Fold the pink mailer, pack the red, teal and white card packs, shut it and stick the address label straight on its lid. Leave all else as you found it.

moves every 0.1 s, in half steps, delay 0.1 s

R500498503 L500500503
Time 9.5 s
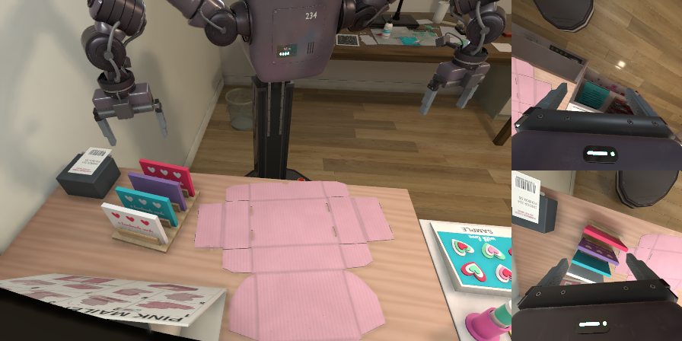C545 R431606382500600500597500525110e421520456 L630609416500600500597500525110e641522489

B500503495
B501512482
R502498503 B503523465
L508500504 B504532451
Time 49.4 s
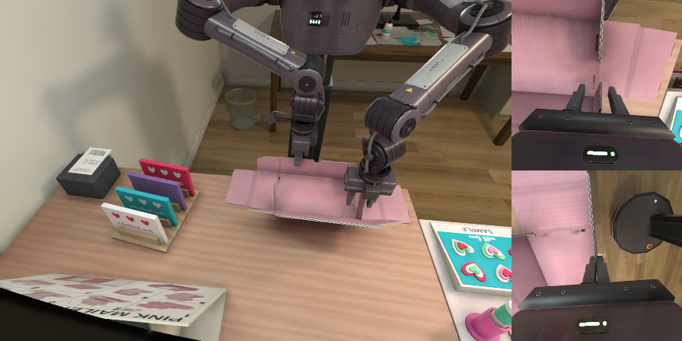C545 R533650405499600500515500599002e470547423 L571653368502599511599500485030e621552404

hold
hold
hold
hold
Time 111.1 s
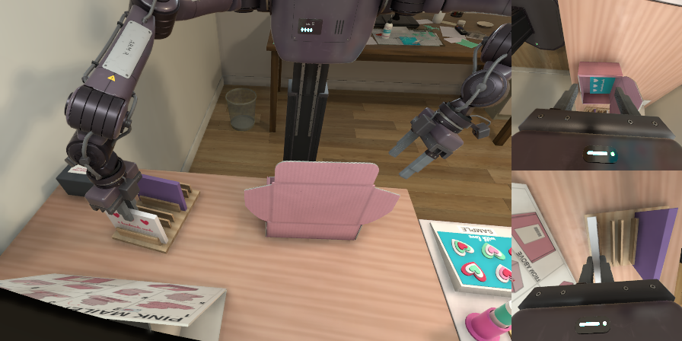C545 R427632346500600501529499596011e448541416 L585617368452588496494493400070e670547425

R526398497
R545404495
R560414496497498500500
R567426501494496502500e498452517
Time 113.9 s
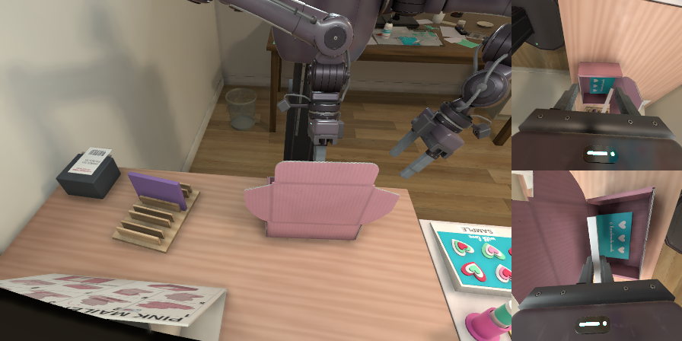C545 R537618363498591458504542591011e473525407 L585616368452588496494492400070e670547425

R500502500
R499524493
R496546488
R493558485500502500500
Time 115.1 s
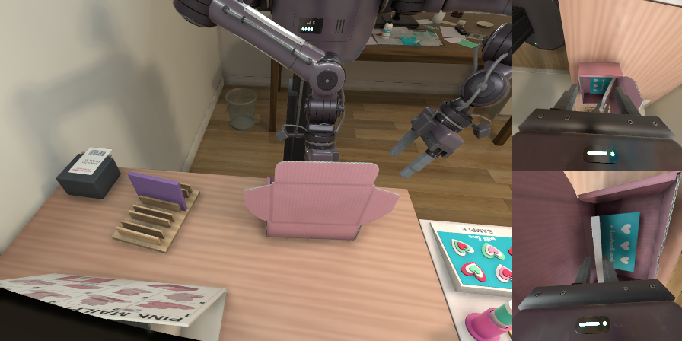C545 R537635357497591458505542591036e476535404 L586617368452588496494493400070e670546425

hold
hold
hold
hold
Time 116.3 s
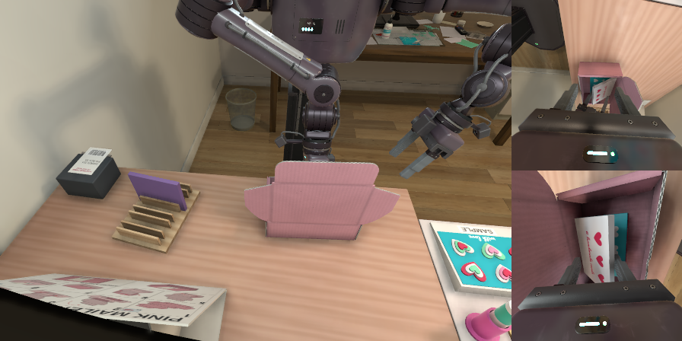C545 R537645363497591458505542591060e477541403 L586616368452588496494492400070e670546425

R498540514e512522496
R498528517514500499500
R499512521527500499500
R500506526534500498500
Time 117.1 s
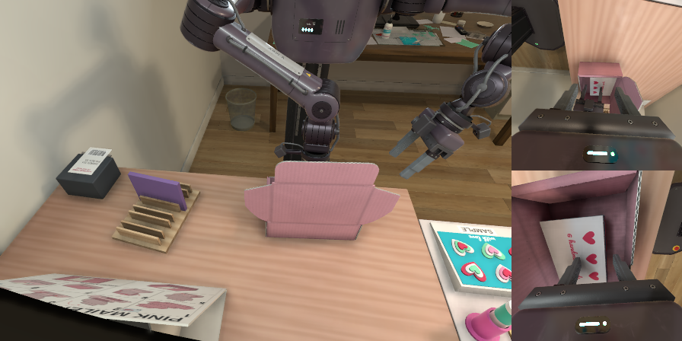C545 R537652370499598483506517598060e478545402 L586616368452588496494493400070e670547425

R498498504500500500500
R496494501
R487470500506500501500
R478444497512500498500
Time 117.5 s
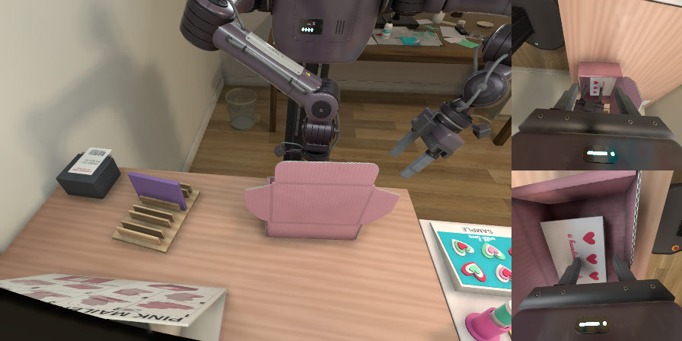C545 R536650370498599485505515599060e477544402 L586616368452588496494493400070e670547425

R473432496514500499500e479456509
R470432498513500497500
R458430502512500486500
R443430505511496476496
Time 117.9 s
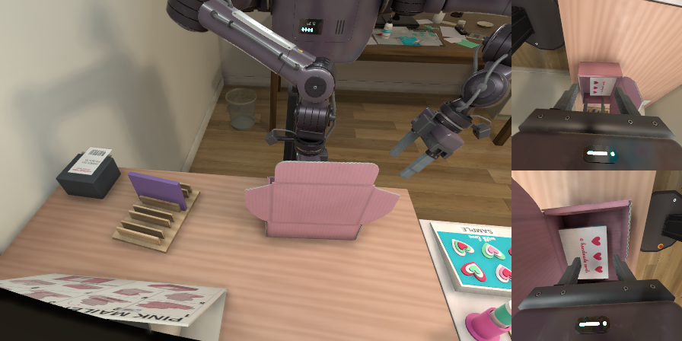C545 R530635369504600494506505600060e467535406 L586617368452588496494493400070e670547425

R432438495506482482500
R429450482501470494500 L496498495499502498486
R433456474496464501500 L502496460492514499500
R434456471496464501500 L505494432483532498500e470488452
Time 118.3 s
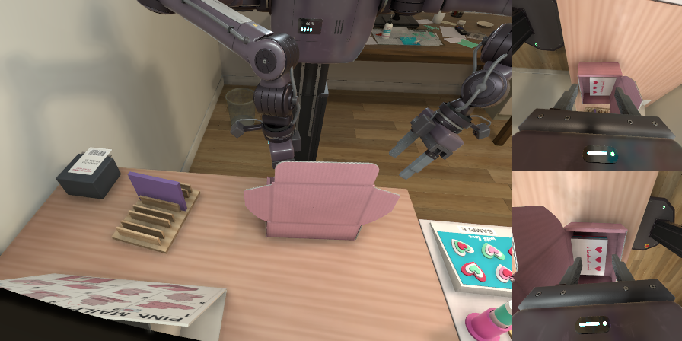C545 R514623366512599498486504599056e454529414 L585616364452588496489490401064e668546422

R434456471497464502500 L503496449469558496500e476486463
R430456473496462501500 L499496483455582498500e490484487
R431456478496462501500e491470520 L498496504449592497500
R435456480494458502500 L498494507448592495500
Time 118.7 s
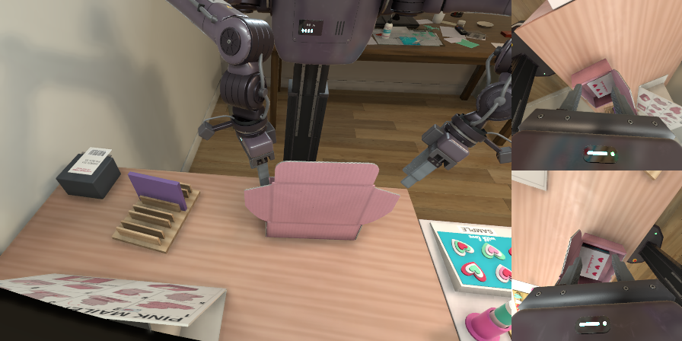C545 R500613359512599498459506591056e450523420 L586616357452588497439464429056e666543419

R462472487491434502500 L498498504449592497500
R488494497490410503500 L500502503451594496500
R499500498487398503500 L500500500449594497500
R501500502487396503500e509492498 L500498500449594497500
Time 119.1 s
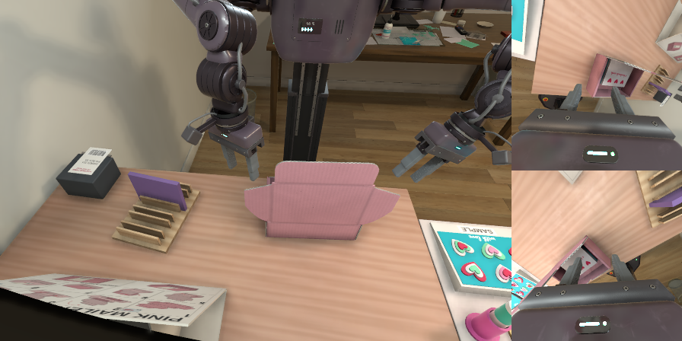C545 R495610357512599498414511549056e451518421 L586616357452588497412452502056e665541418

R501500504487396503500e503506495 L500498503448592495500
R498498504487394503500 L498496504448592495500
R497498502488394502500e503502495 L498498504451594496500
R500498503488396502500 L500498503449594497500
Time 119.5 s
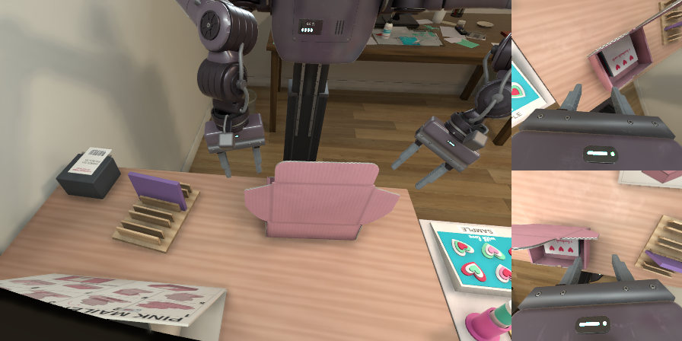C545 R495610357512599498405511470056e451518421 L586616358453588497440470574056e665539418

R498500501487398503500e503504495 L501500502449592497500
R500498503487396503500 L502500496451588496500
R500498503488396502500e502506496 L500494462463568496500
R494496499488400502500 L499494432478544497500
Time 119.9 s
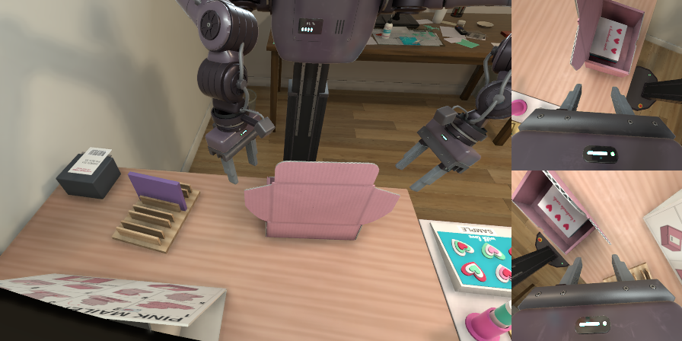C545 R495609357511599498455503411056e451517421 L586615354453588496497503600056e663537416

R467482488491424502500e498502501 L494500438495520494500
R449470477494450499500 L491508466507504487500
R467490462502474493500 L488510482512500486500
R496514453507488489500 L492508486512498486500
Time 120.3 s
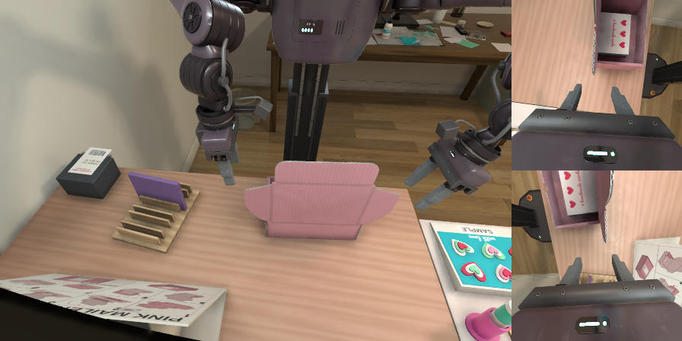C545 R488606351514599500495500400056e452517421 L585617344459591502506500600056e652534406

R507518467507496492500 L498506491508498491500
R506506488 L500502497
hold
R502496509
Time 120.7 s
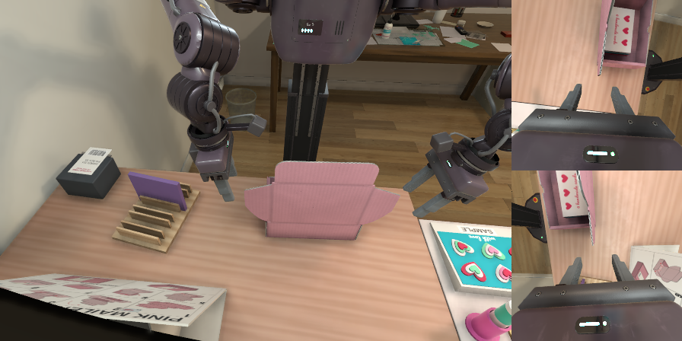C545 R489609346517598503497504400056e456520416 L584618342463593505505496600056e648533403

hold
hold
R497502500
R497502502 L497502500
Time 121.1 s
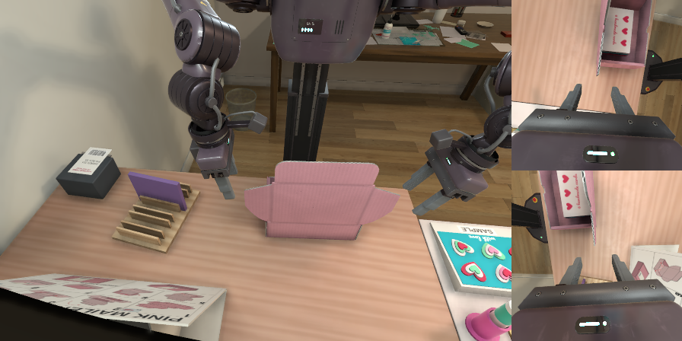C545 R489609346517598503497503400056e456520416 L584618342463593505505497600056e648533403

L498500501
hold
hold
R528514503 L482508506
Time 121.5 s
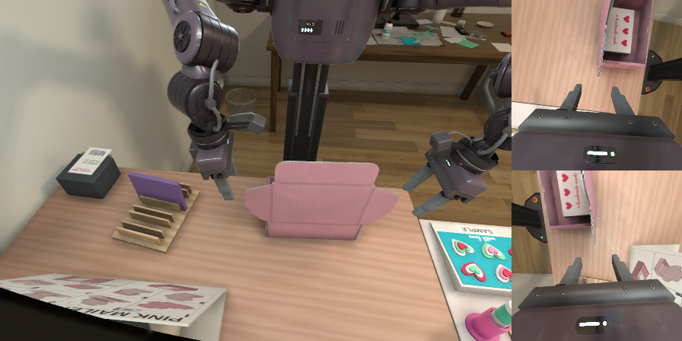C545 R488609347517598503497503400056e456520417 L584618342463593505505497600056e647533403

R558530502500498500500 L466518509499500498500e478502485
R568536502 L461524508
R561532503 L465520507
R538518506499500498500 L478510507
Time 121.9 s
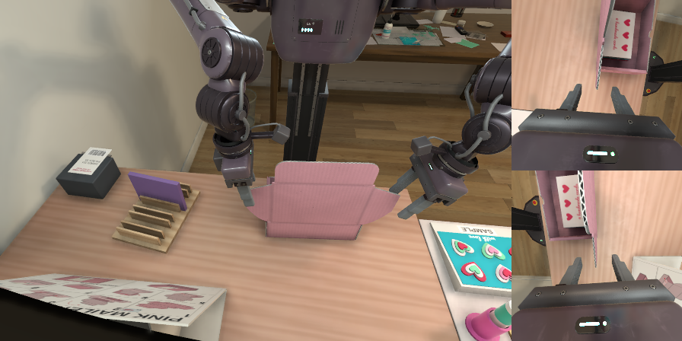C545 R502616346517598503498504400056e461524412 L576623343463593505505497600056e644534400

R512504506
hold
R498498504500500500460 L498498504498500501460
R498498501500500500460 L498500501498500501460
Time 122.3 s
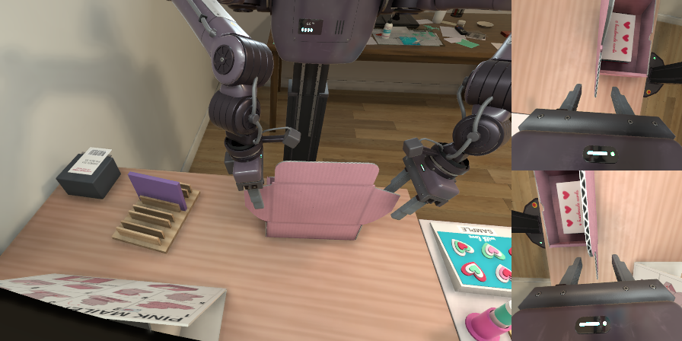C545 R503617347518598503498503400056e461524412 L575623344463593504505497600056e644535400

R498500501500500500460 L501500502500500500460
R500500503
R500498503500500500460 L500498503500500500460
R500498503500500500466 L500498503500500500460
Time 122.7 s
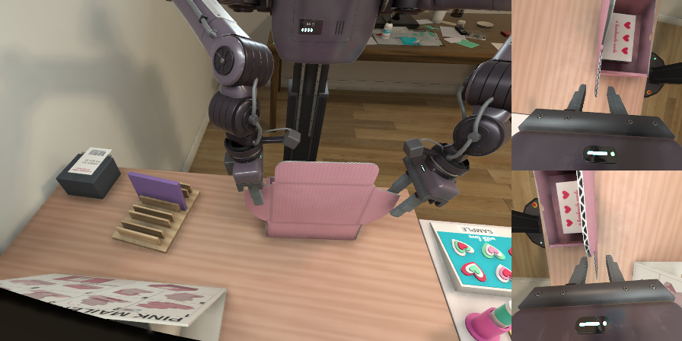C545 R503617347518598503498503400020e461524412 L575623343463593504505497600025e644535400

hold
L500498503
hold
hold
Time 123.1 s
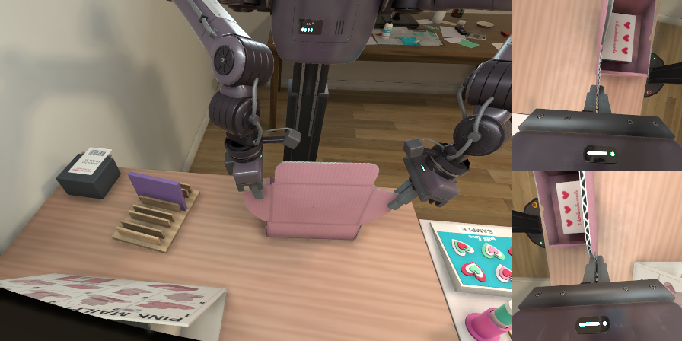C545 R503617347518598503498503400002e461524412 L575623343463593505505497600002e644535400

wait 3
R499498506
L499498506
R501496504
R501496504500498500500
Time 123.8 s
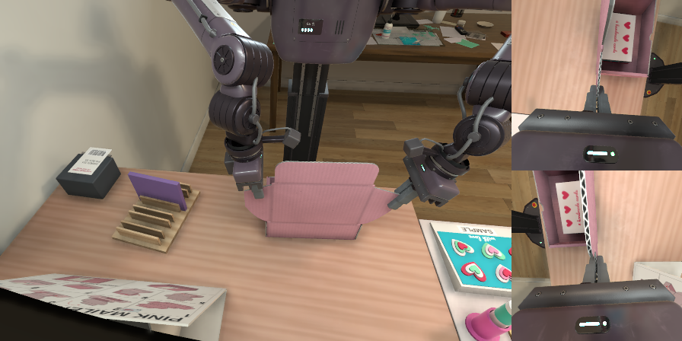C545 R503617347517598503498503400002e461524412 L575623344463593505505497600002e644535400

hold
R500498503 L500498503
R500498503500504500505 L500498503499498498505
R501498507496516501500 L499498508496484498500
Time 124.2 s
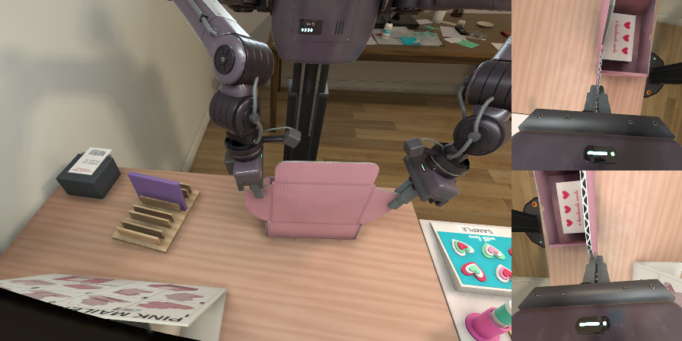C545 R503617347517598502497503400002e461524412 L576623344463593504505497600002e644535400

R500498513493530501500 L498498514492472499500
R500498516490536500500 L496498518490468500500
R500498513490536500500 L495500517490466500500
R500498510490536497500 L494500515490466503500
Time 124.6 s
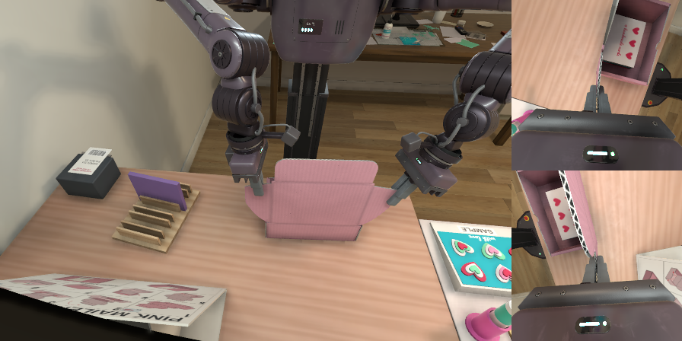C545 R504617349516598491473496404002e453526416 L575623347463592489481504598002e652537405

R502500509490536497500 L493502513490466503500
R503500510490538497500 L493502513491466505500
R504500512492538496500 L491502515491466505500
R504500512491536495500 L490502513489466506500
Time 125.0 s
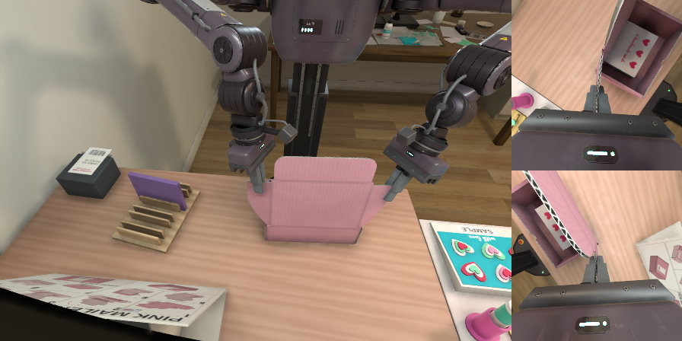C545 R504617351514597480447490416002e448528419 L574624349466590474456510589002e657540409

R503502510491536495500 L489504512489466506500
R505502509491536495500 L489504512489466506500
R506502508491536495500 L487506510491466507500
R506502508489536493500 L487506510491468507500
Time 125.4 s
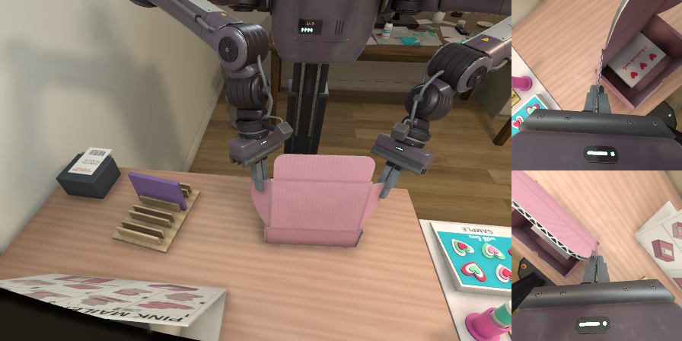C545 R505618352510595470425487435002e445530421 L572625351471586459434513574002e657542409

R506502508489536493500 L487506510491468507500e485506484
R506502508489536493500 L485506510489468509500e481504482
R508504507488536492500 L485506507489468509500
R508504507490534490500 L484508505490468510500
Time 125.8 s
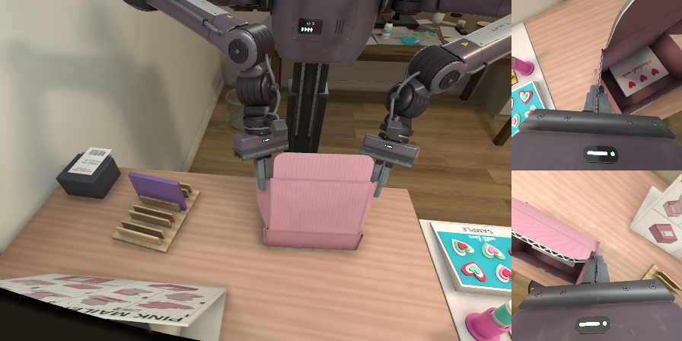C545 R506619353505591460410487459002e444532421 L569626353478581446417513554002e654544406

R507504505490534490500e508506491 L484508505490468510500
R508504504490534490500 L484508505490468510500
R508502504490534490500 L484508502492468512500
R508502504488534489500 L483508501492470512500
